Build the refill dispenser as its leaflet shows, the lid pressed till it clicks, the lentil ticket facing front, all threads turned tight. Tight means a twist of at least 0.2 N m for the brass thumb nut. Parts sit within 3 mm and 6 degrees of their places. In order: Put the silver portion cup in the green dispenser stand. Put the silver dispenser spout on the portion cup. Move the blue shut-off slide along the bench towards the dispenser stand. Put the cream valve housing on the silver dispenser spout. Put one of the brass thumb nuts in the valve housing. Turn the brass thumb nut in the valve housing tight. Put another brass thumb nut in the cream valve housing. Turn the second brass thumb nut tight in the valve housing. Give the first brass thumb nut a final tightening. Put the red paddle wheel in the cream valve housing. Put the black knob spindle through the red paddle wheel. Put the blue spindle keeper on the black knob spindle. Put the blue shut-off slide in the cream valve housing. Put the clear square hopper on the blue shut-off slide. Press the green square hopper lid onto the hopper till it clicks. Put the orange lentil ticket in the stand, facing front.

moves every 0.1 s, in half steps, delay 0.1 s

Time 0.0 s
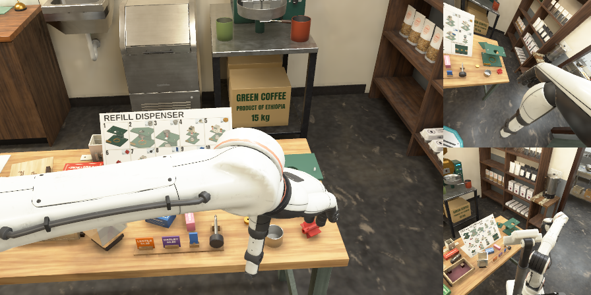C537 R524639367501600500562500578136t521485675i530648677m506649678r482650673l460647646e407583312

hold
Ri499500500m500498500
Ri497500500m500473498r500485502l500497502
Ri494500500m501437479r501441491l502469509
Ri493500499m502425446r502418458l509424494
Rm503449441r503434425l510416453
Rm502481461r502473443l505453435
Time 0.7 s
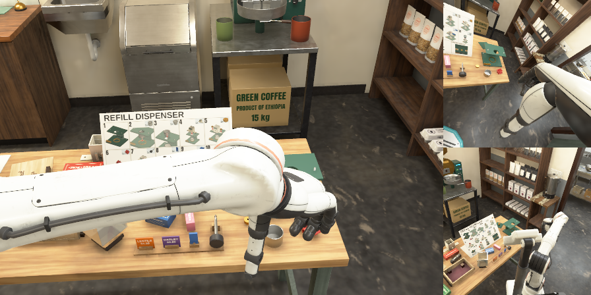C537 R524639367501600500563500578102t521484675i523645677m507571636r484570642l467583647e407583312

Rr501495475l502490452
R500500500m500499491l500501485
Ri500501500r501500493l501500494
R508506512498506501500t500506501i500496500
R520514528497516504500t500511501i500490500
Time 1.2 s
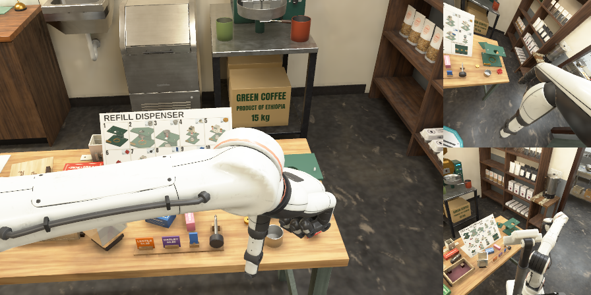C537 R524639368501600500563500578097t521485675i522643678m509562606r486556596l470555586e408582312

R532526545494526505500t500514501i500488500
R540534556494536505500t500513500i500489500
R542538562494542505500t500512500i500488500
R542540562494546507500t500512500i500489500
R542542562494550507500t500512500i500489500
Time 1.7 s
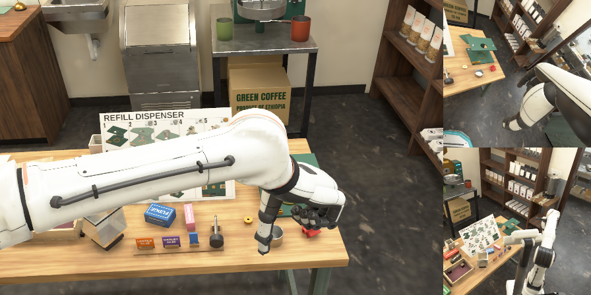C537 R533648381493600495583509555065t522506677i522623678m509561606r486557594l470555585e424579314

R541544560496550506500t500511500i500489500
R541546558497552508500t500510500i500488500
R540546556497554508500t500510500i500488500
R540546556499554507500t500510500i500488500
R537548556500554509500t500510500i500488500
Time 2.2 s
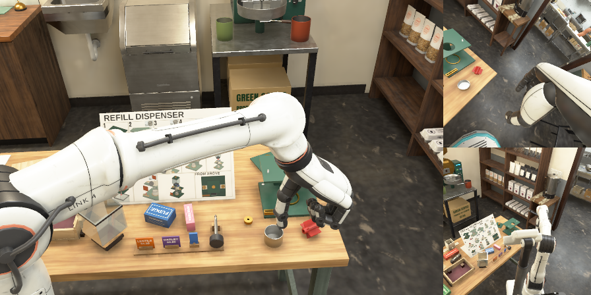C537 R543660397481598498598519508038t522524677i522604678m509561606r486557594l470555585e445580328

R536550554502552508500t500510500i500487500
R536552554502554508500t500510500i500487500
R536552554502554508500t500511500i500494500
R534554553504552509500t500511500i500495500
R533560555506552508500
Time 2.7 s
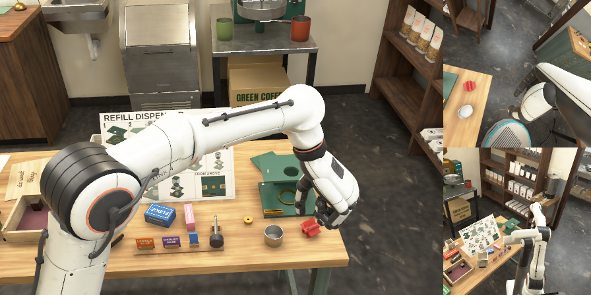C537 R553674414474596511587528460013t522540677i522587679m509561606r486557594l470555585e465590348

R533564555508552507500t500507498i501488497m500500498r499501498l500501498
R532570558508552507500t500502500i500499500m500501500r499501500l500501500
R529578562507550506500t500504499i500497499m500501500r500500499
R524582561509544505500t501512497i502491497m500500496r500500497l500500498
R517578554508536503500t500501500i500503500m500499500r500500501l500499500
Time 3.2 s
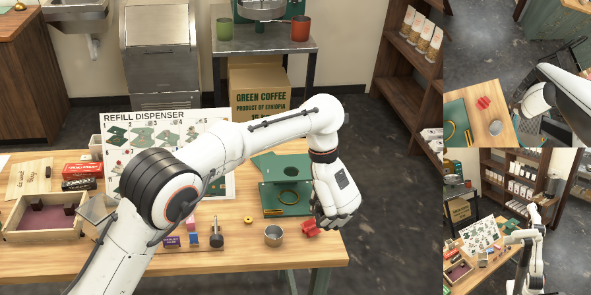C537 R561691429476593527559536428003t522548676i523581678m509562605r486557594l470556584e478604362

R511572543507526501500t499496502m500500502r500500501
R504558531504514500500r500500502
R502542519504506500500i499503501
R500520509
R499508503502500499500
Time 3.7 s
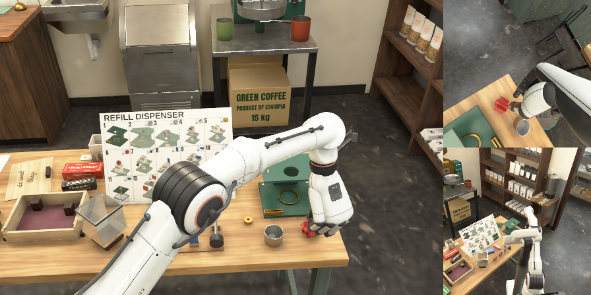C537 R564709441481591536542540419004t521548677i523584678m509562606r486557594l469555584e485618371

hold
R499498498
hold
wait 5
R498496496
hold
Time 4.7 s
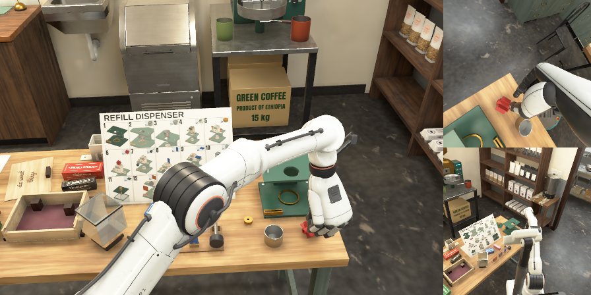C537 R564711442481591536542541419004t521548677i522585678m509562606r486557594l469555584e485618371

hold
hold
R499514512
R499530522
R498540523
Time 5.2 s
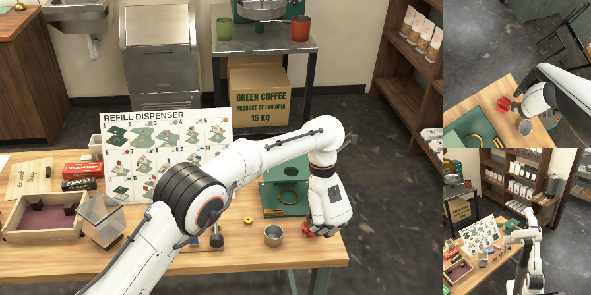C537 R564711442481591536542541419004t521548677i522585678m509562606r486557594l469555584e486619372

R494534516
R493524510
R496516506
R499510503
R497504499
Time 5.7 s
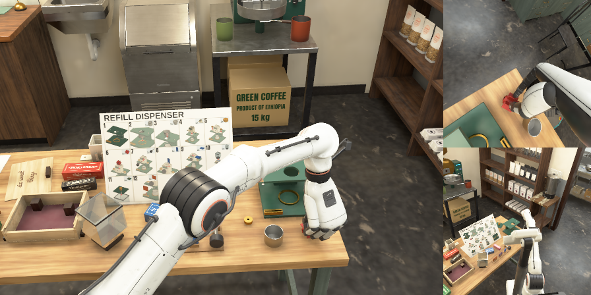C537 R563720447481591536542541419005t521547677i522585678m509562606r486557594l469555584e487625375

Rt501503499
hold
hold
R498500496t502503499
R498498496t502504499
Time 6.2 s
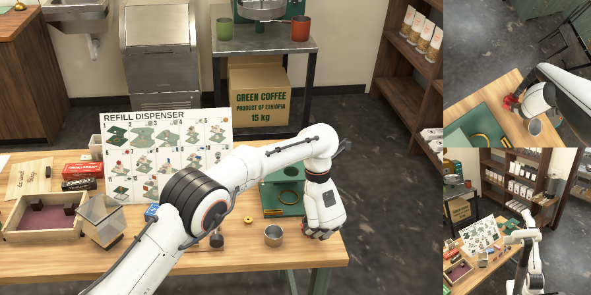C537 R563720447481591537542541419005t521547677i522584678m509562606r486557594l469555584e487625375

hold
hold
Rt500499500i500497500
Ri501495500
Rt500498501i501495500
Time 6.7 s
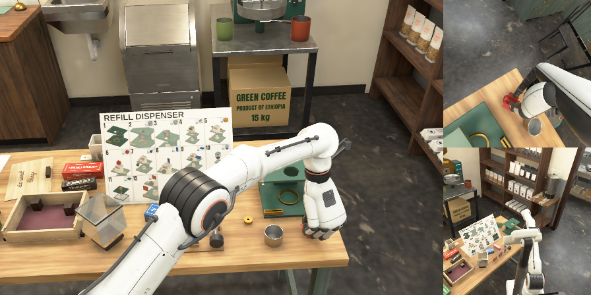C537 R563720447481591536542541419003t521548676i523582678m509562606r486557594l469555584e487625375

Ri501495500
R499498498i500495500
Ri500495500
Rt500508498i500496498m500500499r500500499
Rt501511497i501494497m500499495r500500496l501501497
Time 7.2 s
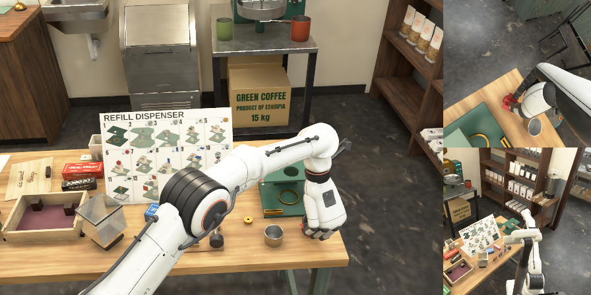C537 R563720447481591536542541419001t521546677i523575678m509562606r486557594l469555584e487625375

Ri501495497l501501496
Rt501507498i501494498m500500495r500500496
Rt500507499i501492498m500500495r500500496l501501497
Rt500508498r500500496l500501497
Rt501509498i502491497m500500496r500501496l500501497
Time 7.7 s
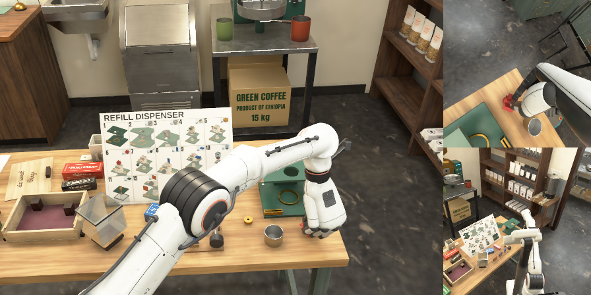C537 R563720447481591536542541419000t521553676i524573677m509562597r486557587l470557578e487625375

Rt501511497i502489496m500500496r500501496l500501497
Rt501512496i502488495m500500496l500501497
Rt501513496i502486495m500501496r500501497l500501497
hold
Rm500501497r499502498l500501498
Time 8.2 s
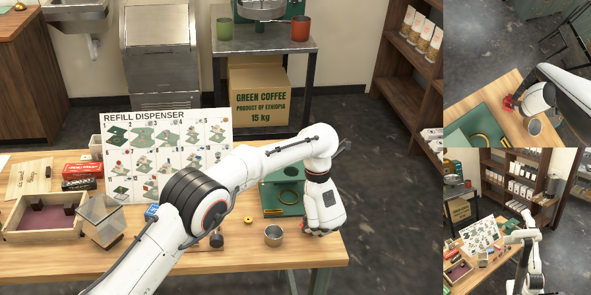C537 R563720447481591536542541419000t521553676i524572678m509563591r486558582l469559574e487625375

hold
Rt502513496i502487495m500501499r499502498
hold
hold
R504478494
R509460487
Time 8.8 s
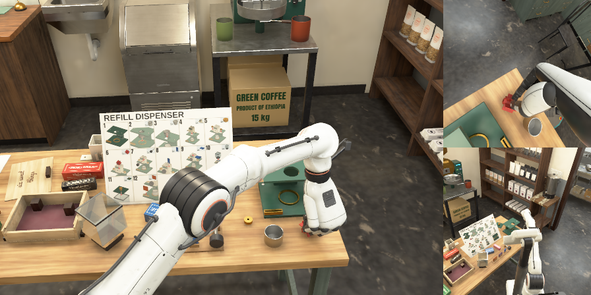C537 R563719447481591536542541419000t521553676i524572678m509564589r485560580l469559572e487625375

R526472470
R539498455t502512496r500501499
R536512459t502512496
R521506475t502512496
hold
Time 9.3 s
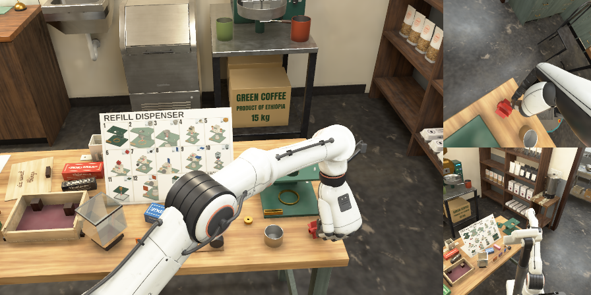C537 R571716439481591536542541419000t521555676i524570677m509564589r486561579l469559572e490624371

hold
R516486486499498494500
R537474471499494485500t502506498i501496498m500500502r500500501l501499501
R559466457500490476500t501485501i499519502m500499507r501496504l500500504
R573470448499488470500t500465502i497543503m500498513r501495509l501497509
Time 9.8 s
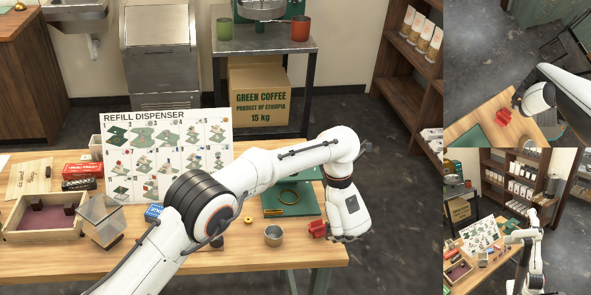C537 R577713435487592536547538420000t521555675i524572677m509564591r486560580l469559573e490621369

R587470440498482463500t500465501i498534502m500499507r500498508l501497510
R588468439500476458500i499523499m500500503r499500505
R580466445504470456500m500500503r500500503l501499503
R564468452505468460500m500500505r500500503
R541472465508462461500r500500503
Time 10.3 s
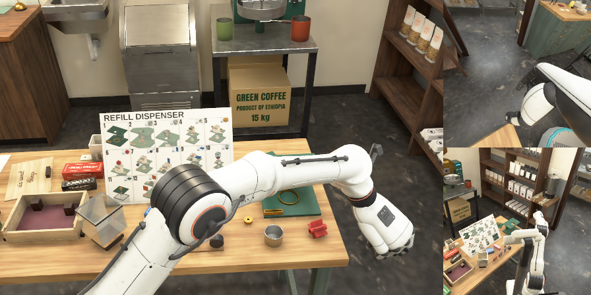C537 R603704419513592538576515437049t521518676i522615679m509562604r486557591l470555584e486607356

R517478479513458465500i500500499m500500502
R483486492514456474500t500501500i500499499r500500502
R459494502517454479500
R432502510519454484500
R409508514520452491500
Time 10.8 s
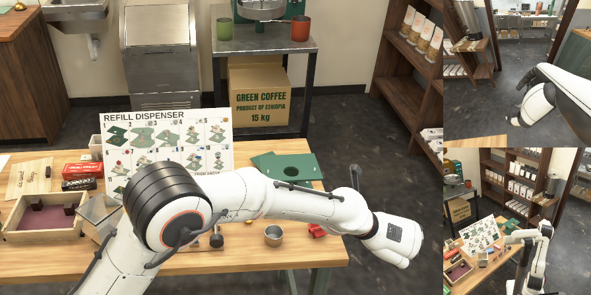C537 R598701418513582555597500476048t521519676i522614678m509562606r486557594l470555584e479596344

R390512516520452495500
R380516517520456500500
R375520517520460504500
R376520514520462506500
R378522513519464507500
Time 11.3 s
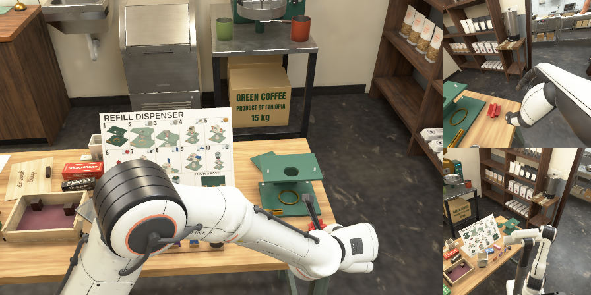C537 R566705423491572569599499514048t521519676i522614678m509562606r486557594l470555584e473591338

R381524514519466507500
R395526516516472506500
R410532516511478506500
R437532516506486504500
R460530514504492503500
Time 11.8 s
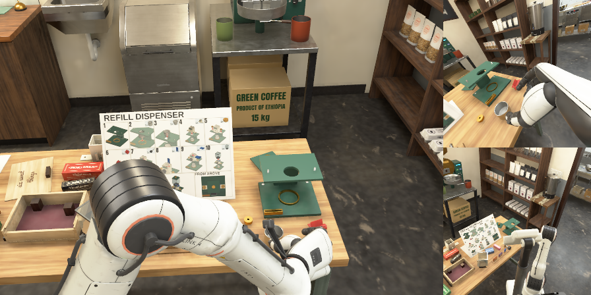C537 R540712428474564572594499535048t521519676i522614678m509562606r486557594l470555584e474591339

R477522508
R488512503
hold
R498500501
hold
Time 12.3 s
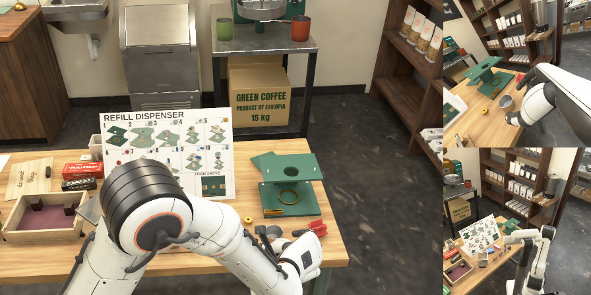C537 R537715429472563573593500536048t521519676i522614678m509562606r486557594l470555584e475593341

hold
hold
R498512514
R497524530
R495526536
R491522533
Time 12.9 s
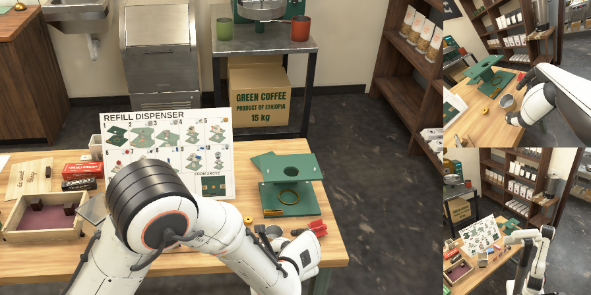C537 R537719434471563572593500537048t521519676i522614678m509562606r486557594l470555584e478596345

R489522527
R490522525500502500500
R491516519
R493510514
R496504506
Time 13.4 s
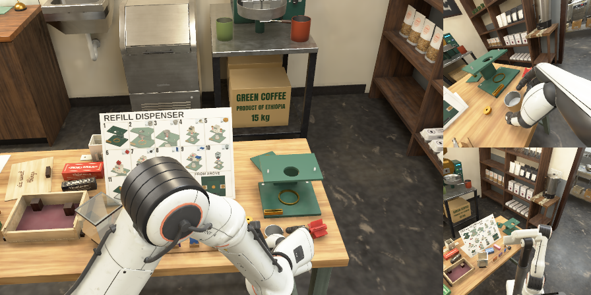C537 R535725441472563572593500536048t521519676i522614678m509562606r486557594l470555584e480599350

hold
hold
Rt500503500i499497500
Rt500505500i499495500
Rt500505500i500495500
Rt500504500i500495500
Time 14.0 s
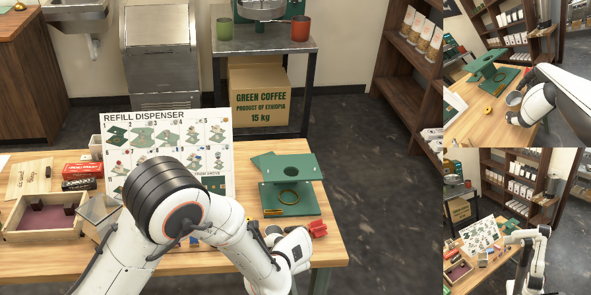C537 R534725442472563573593500536042t521522676i521610678m509562606r486557594l470555584e480599351

Rt500504500i500495500
Rt500504500i500496500
Rt500504500i500496500
Rt500504500i500496500
Rt500504500i500495500
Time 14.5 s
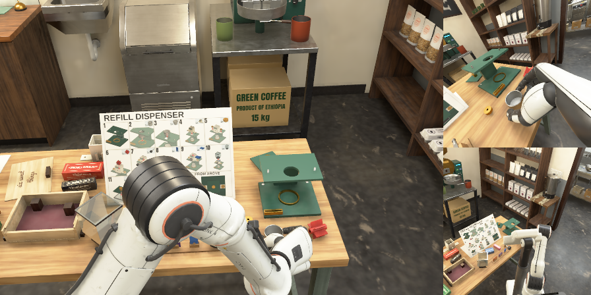C537 R534725442472563573593500536034t521528676i521605678m509562605r486557594l470555584e480599351

Rt500504500i500501500
Rt501505499i501495499m500500499r500501499
Rt501511498i501488498m500500495r500500496l500501497
Rt501516497i502481497r500500496l501500496
Ri502483497m500500495r500500496l501501496
Rt501517497i502483497m500500496r500500496l501501496
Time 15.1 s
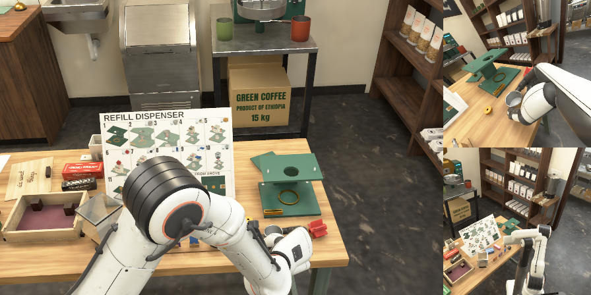C537 R534725442472563573593500536030t521531676i522601678m509562600r486557590l470556580e480599351

Rm500500496r500500496
Rm500500496r499501496l500501497
R499494498m500500496r499501496l500501497
R499476498m500500496r500501496l500501497
R496454495m500500496r500501496l500501497
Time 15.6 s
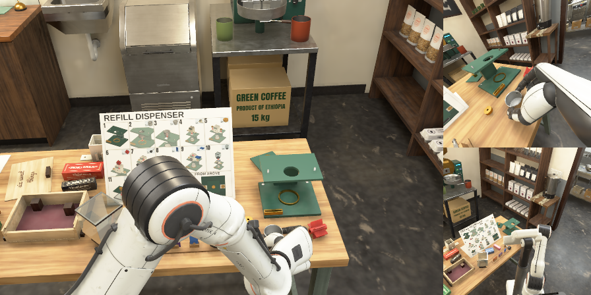C537 R534724442472563573593500536030t521531677i521601678m509562594r486557584l470558575e480599351

R484434479500504500500
R473424466500510500500m500502497r499502498l500501498
R481434478499522498500
R496456502500532500500
R514482529500534500500r500502499
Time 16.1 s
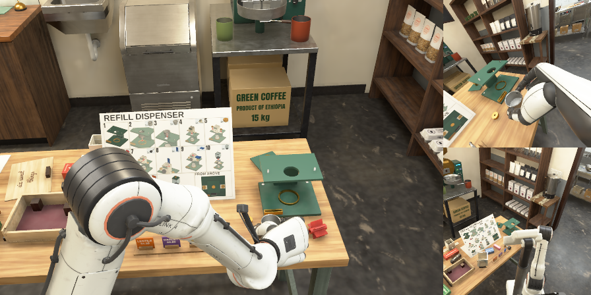C537 R531708437482563575597500524030t521531677i521601678m509564589r486559580l469559572e465588342

R530504554500532500500
R538522571498526501500
R538528573498520501500
R535526570500514500500
R531522561500510500500
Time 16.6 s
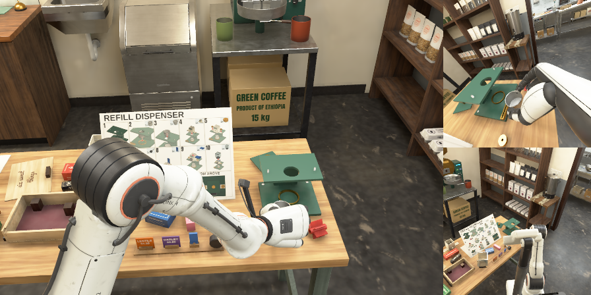C537 R542712455500563578600501499031t521531677i521601678m509564589r486561579l469559572e466593355

R525518554499506498500
R523514549501504497500
R519512546501504497500
R517512541
R513510532
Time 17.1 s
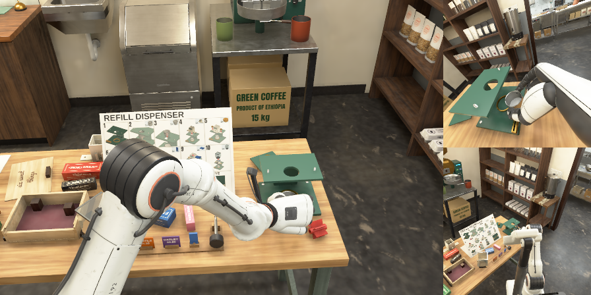C537 R548716469503563578600501496031t521531677i521601678m509564589r486561579l469559572e470601364

R509504520
R504500509
hold
hold
R501498497
hold
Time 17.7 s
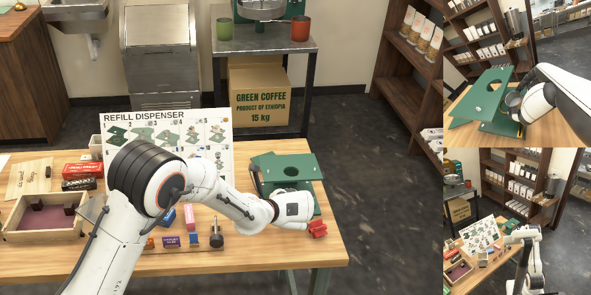C537 R549717472503563578600500496031t521531677i521601678m509564589r486561579l469559572e471603366

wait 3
R501502513
R506508526503502501500
R506510532
R505508529503500501500
R502504523
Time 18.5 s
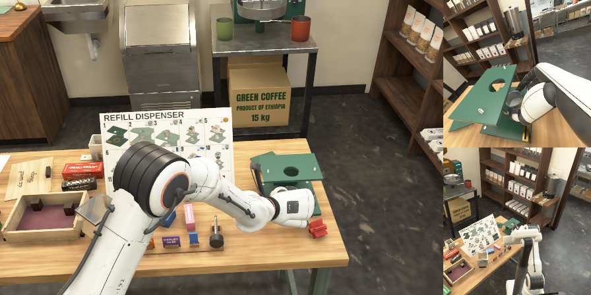C537 R550719477503562578600501495031t521531677i521601678m509564589r486561579l469559572e472606370

R500504518
R501500515
R499502512
R501500506
hold
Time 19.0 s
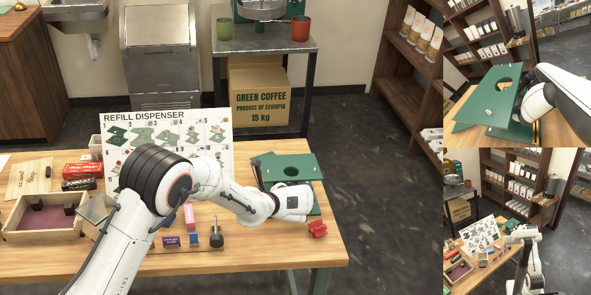C537 R550720483503562579600501495031t521531677i521601678m509564589r486561579l469559572e473610373

hold
hold
R499500498
R499504498
R499506498
R499506498
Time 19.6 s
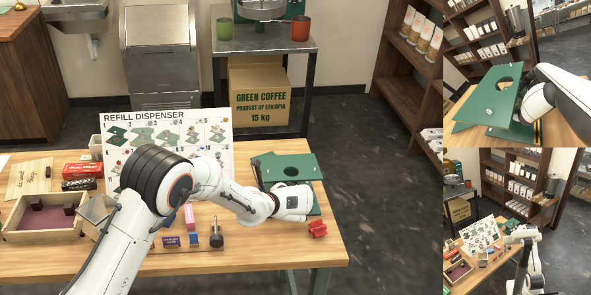C537 R550721483503562579600501495031t521531677i521601678m509564589r486561579l469559572e473610373

R499504498
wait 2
Rt501509499i501491499
Rt499500500i500499500
Rt500499500i500501500
Rt500499500i500502500
R499500498t500498500i500502500
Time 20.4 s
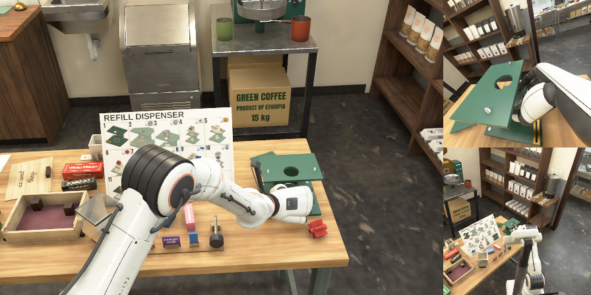C537 R550722483503562579600501495034t521529677i521603678m509564589r486561579l469559572e473611374

Rt500497500i500502500
Rt500492500i500508500m500498506r500498505l501498505
Ri500508500m500497510l500498505
Rm500498511r500496506l501497508
Rm500500509r500498507l500499505
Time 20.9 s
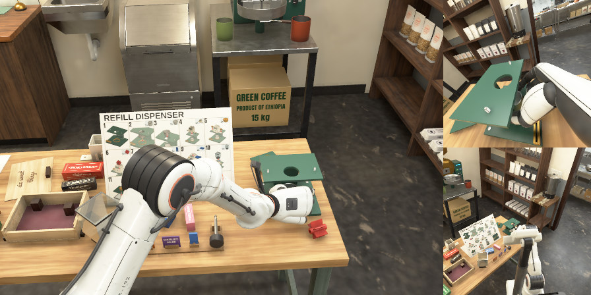C537 R550722483503562579600501495044t521521677i521612678m509561597r486559584l469557577e473611374

Rm500501506r500499506l500500504
Rr500501505l501500502
Rr500500503l501500502
Rm500500501r500500503l501500502
Rl500499502
hold
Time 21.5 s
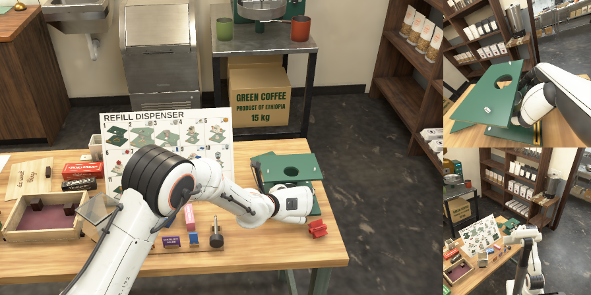C537 R550722483503562579600501495045t521520677i521612678m509562605r486557594l470555584e473611374

hold
R497490475t500497500i500503500
R494482450
R494472430t500498500
R495470423
R493470419
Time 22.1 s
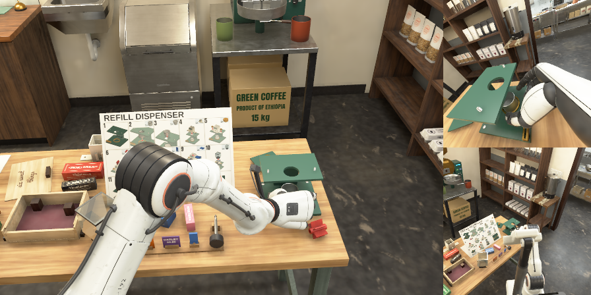C537 R549718472504562579600501495049t521518677i521615678m509562605r486557594l469555585e471603366

R497468418
R511466424488496497500
R528464432474490492500
R540466435462484489500
R545468435455480488500
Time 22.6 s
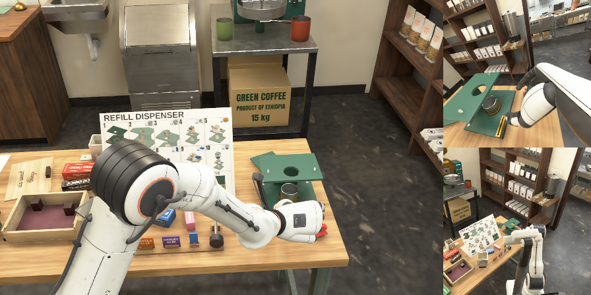C537 R552711453503568573600497498049t521518677i521615678m509562605r486557594l469555585e468594355

R539466437455476488500
R533466438456472490500
R524466442459470493500
R517462446464468495500
R510458447469466495500
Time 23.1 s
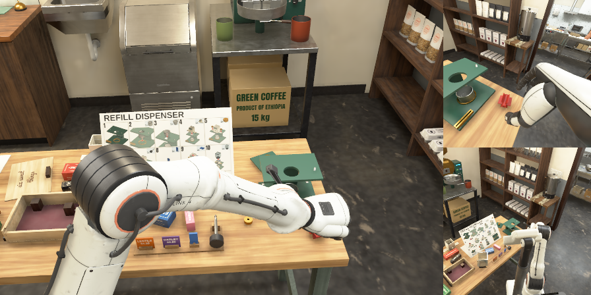C537 R561704435499592540597491523049t521518677i521615678m509562605r486557594l469555585e466589345

R507450448469458495500
R503446450471456496500
R498444453476454496500
R494440454480452494500
R492438460484450494500
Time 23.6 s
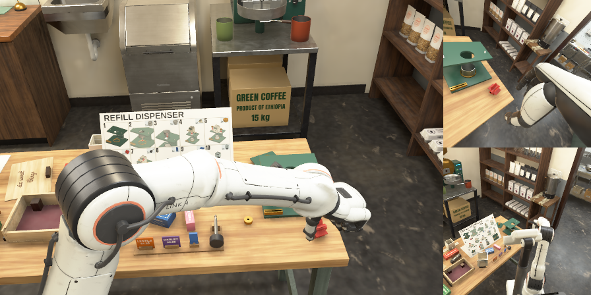C537 R562690419494599511578498562049t521518677i521615678m509562605r486557594l469555585e463586337

R492442464487454495500
R492452468491460495500
R493464475496468495500
R495480480498476496500
R498490486498484496500
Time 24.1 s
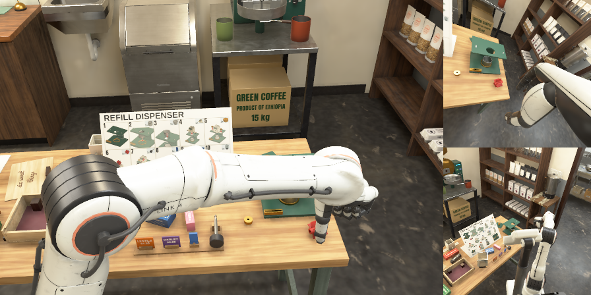C537 R561678411499600501550500586049t521518677i521615678m509562605r486557594l469555585e461584333

R498496492
R498498496
hold
hold
R499498498500498500500
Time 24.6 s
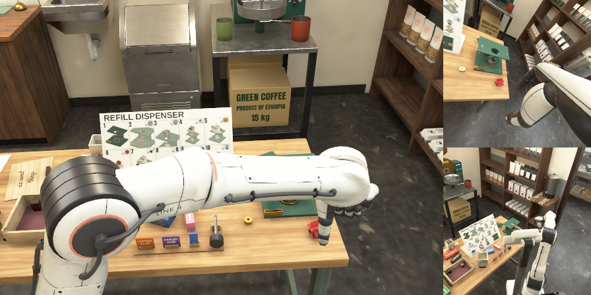C537 R561677409500600500546500589049t521518677i521615678m509562605r486557594l469555585e461584333

hold
B501498502
B502494505
B503488509
B505483514
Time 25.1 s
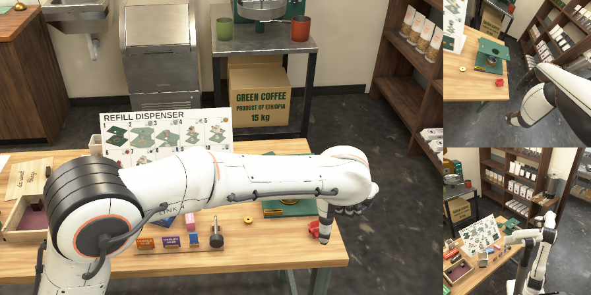C537 R562677411500600500544500590049t521518677i521615678m509562605r486557594l469555585e463584332

B506478518
B508473522
B510469525
B511464529
B512460532
